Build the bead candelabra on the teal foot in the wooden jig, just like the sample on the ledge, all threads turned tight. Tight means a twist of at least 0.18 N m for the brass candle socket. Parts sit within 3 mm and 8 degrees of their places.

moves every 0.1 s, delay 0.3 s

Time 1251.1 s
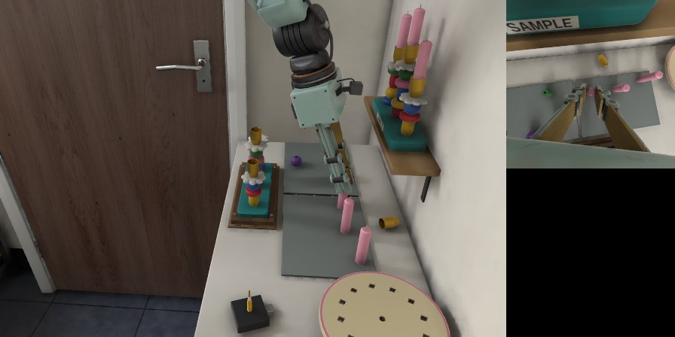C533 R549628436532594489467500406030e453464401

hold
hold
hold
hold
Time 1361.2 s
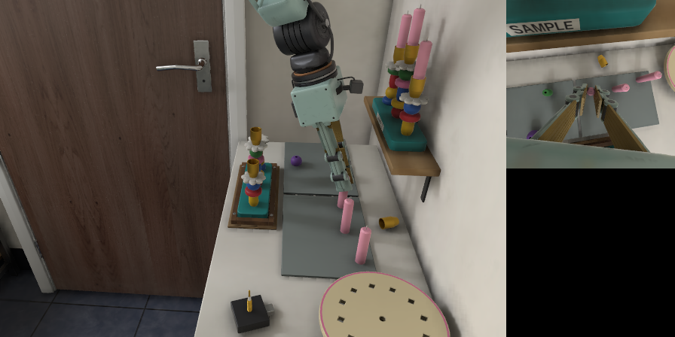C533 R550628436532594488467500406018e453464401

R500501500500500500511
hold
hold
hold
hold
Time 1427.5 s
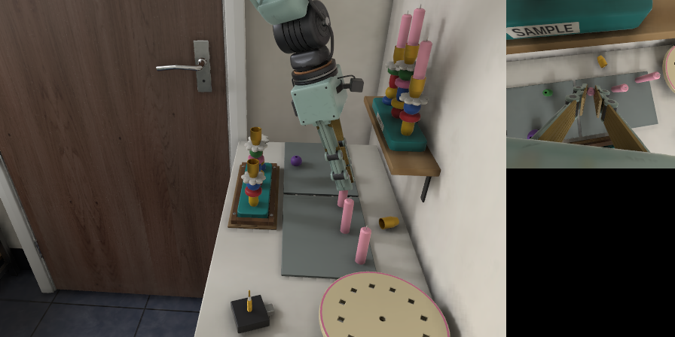C533 R549627436532594488467500406018e453464401

hold
hold
R500500500500500500511
hold
hold
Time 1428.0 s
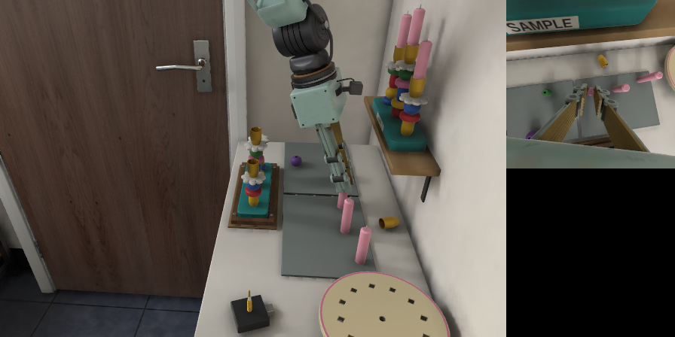C533 R550628436532594488467500406018e453464401

hold
hold
hold
hold
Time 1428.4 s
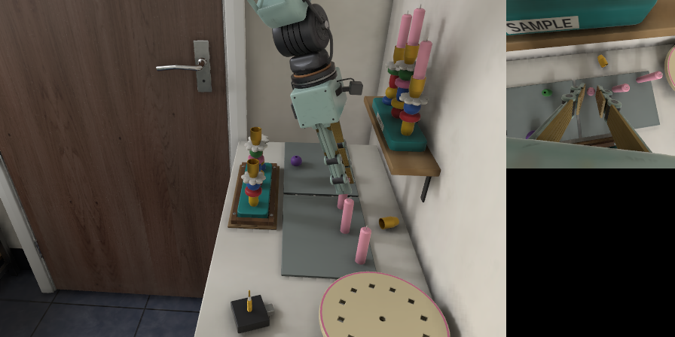C533 R550628436532594489467500406030e453464401

hold
R500483500
R499468500500500500506
R499466500
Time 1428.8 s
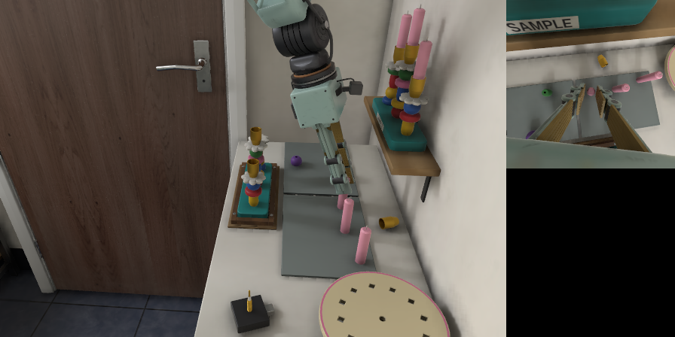C533 R550628436532594489467500406030e453464401

R500480500
R500493500
hold
hold
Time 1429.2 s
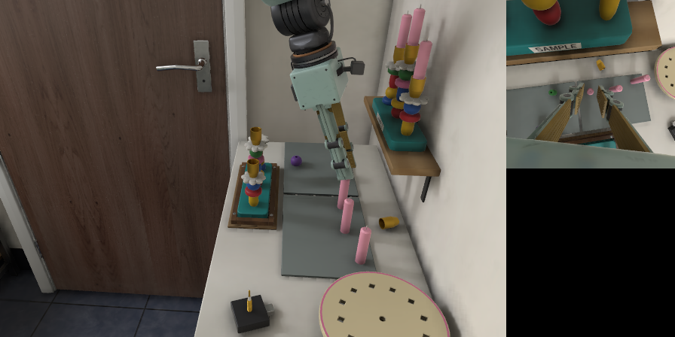C533 R549616436532594489467500406036e449457399

hold
hold
hold
R500516500
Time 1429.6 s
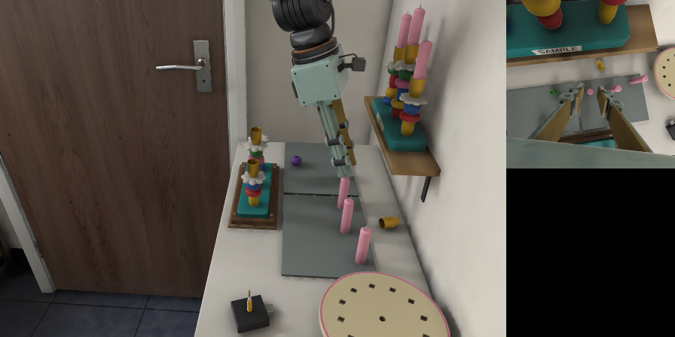C533 R549616436532594489467500406036e449456399

R501530500
R501533500
R500522499
R500510500
hold
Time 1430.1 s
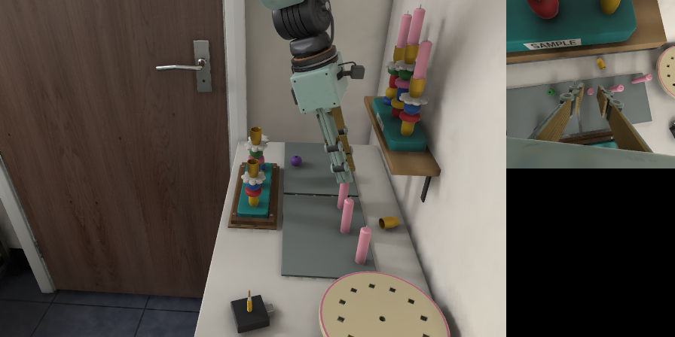C533 R550624436532594488467499406036e452462401

hold
R499499500500500500478
hold
R500500500
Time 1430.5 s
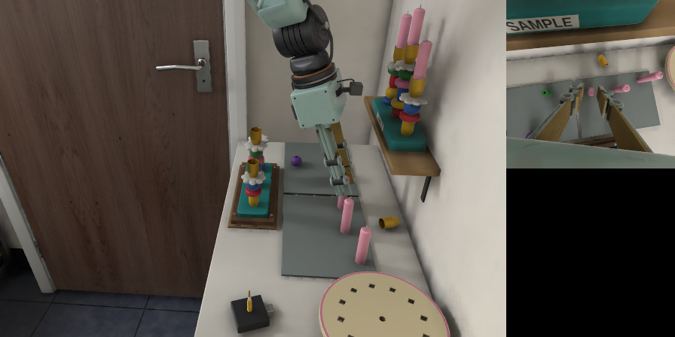C533 R550628436532594488467500406036e453464401

hold
hold
hold
R500500500500500500493
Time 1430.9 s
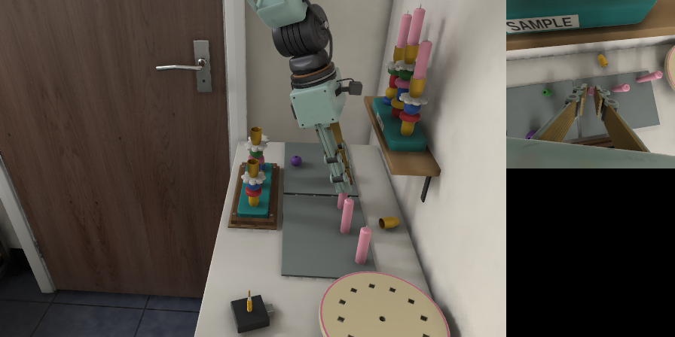C533 R549628436532594488467500406019e453464401

R500500500500500500504
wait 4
R500491500
R500484500
R499490500
R500504500
R501512500500500500500
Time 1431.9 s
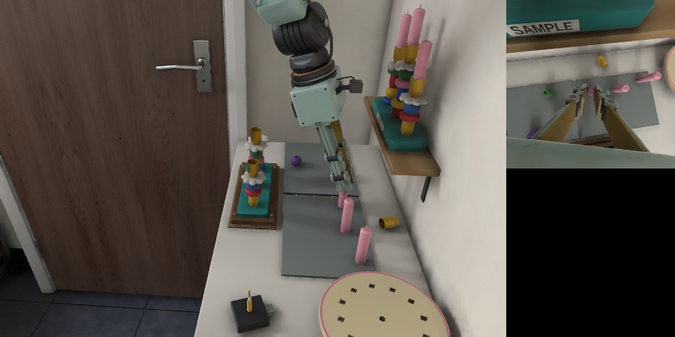C533 R549624436533594489467500406018e452462401

R500510500
hold
R500502500
hold
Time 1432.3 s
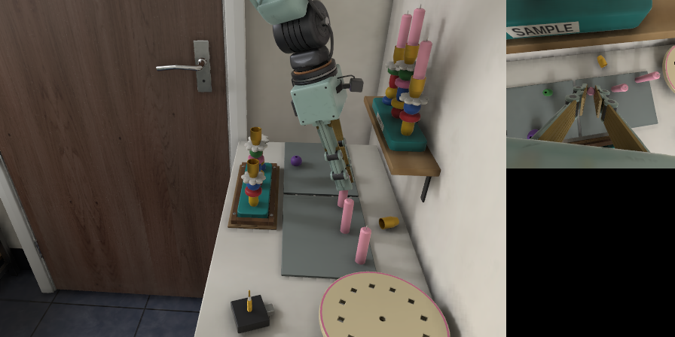C533 R549627436532594488467500406018e453463401

hold
R499500500500500500511
hold
R500500500
hold
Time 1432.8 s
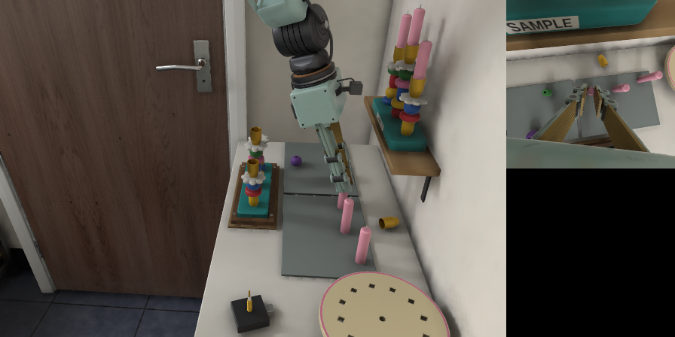C533 R549628436532594489467500406018e453464401

hold
hold
R500483500
R500468500500500500506
R499467500
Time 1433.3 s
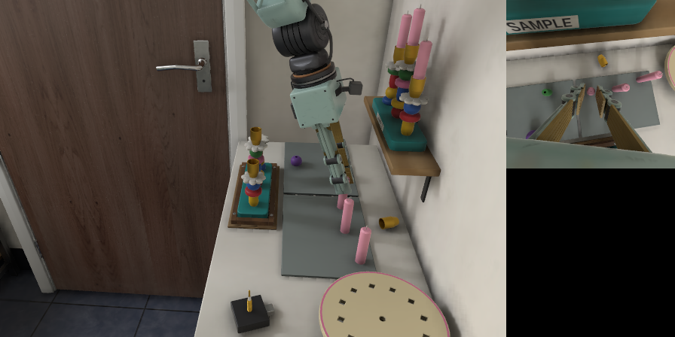C533 R549628436532594489467500406030e453464401

R500481500
R500493500
hold
hold
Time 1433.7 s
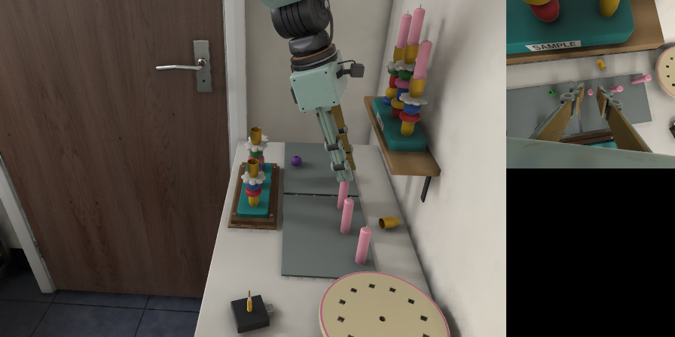C533 R549617436532594489467500406036e449457399

hold
hold
hold
R501515500
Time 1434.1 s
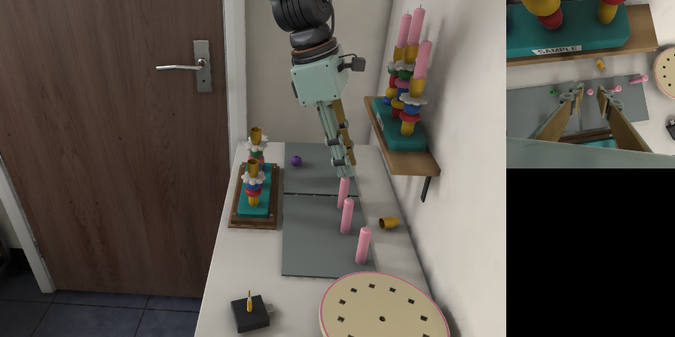C533 R549616436532594489467500406036e449456399

R501529500
R501533500
R500522499
R500510500
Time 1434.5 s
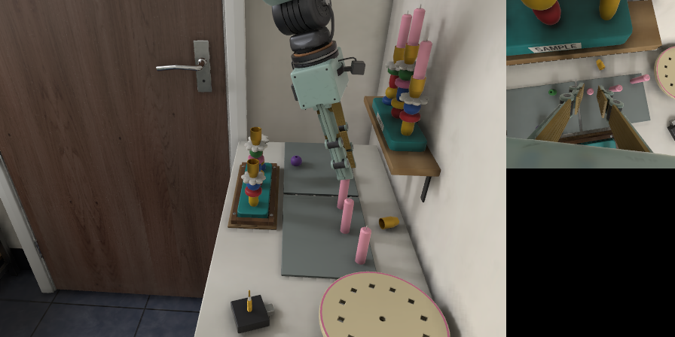C533 R550622436532594489467500406036e451460400

hold
hold
R500499500500500500478
hold
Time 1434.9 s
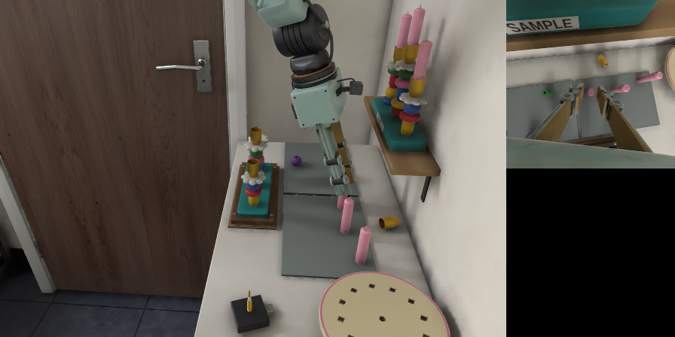C533 R550628436532594488467500406036e453464401

hold
hold
hold
hold
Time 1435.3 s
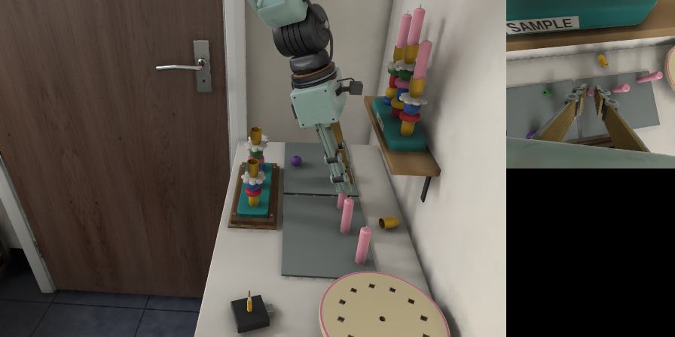C533 R550628436532594488467500406019e453464401

R500491500500500500493
R500484500500500500504
R499490499
R500504500
R501512500
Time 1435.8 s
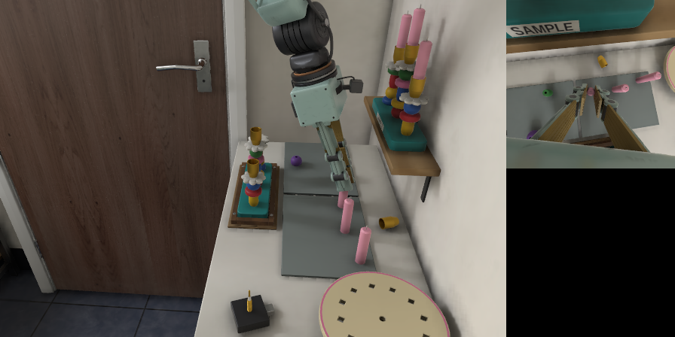C533 R549624436533594489467500406018e452462401

R501510500
R500506500
hold
hold
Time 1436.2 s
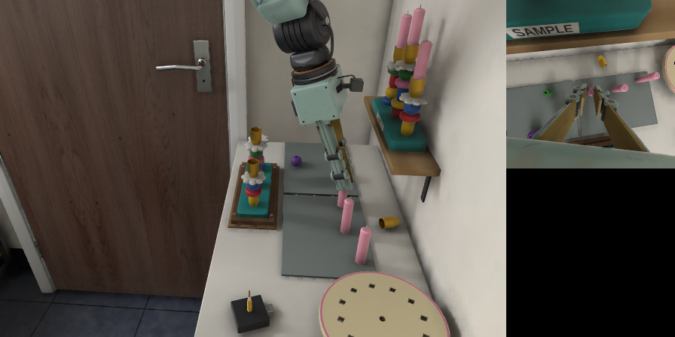C533 R550628436532594488467500406018e453464401

hold
R500501500500500500511
R500500500
hold
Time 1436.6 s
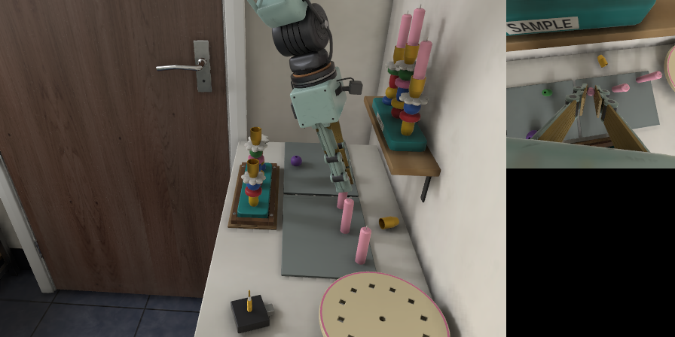C533 R550628436532594488467500406018e453464401

hold
hold
hold
hold
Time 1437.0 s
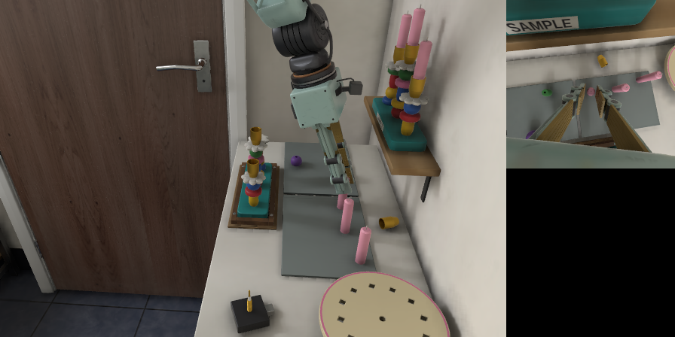C533 R550628436533594489467500406030e453464401

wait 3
R500483500
R500468500500500500506
R499467500
R500481501500500501500
R500493500
